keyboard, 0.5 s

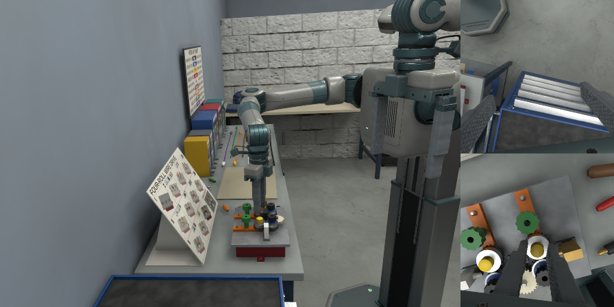R 73 565 1054, 0 100 0, 49 0 87, 29. L 315 236 602, 0 100 0, 31 0 -95, 128. Base. Camera 684, -2 33 94, 100 5 0

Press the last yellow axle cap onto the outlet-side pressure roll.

R> r18 s1 x3
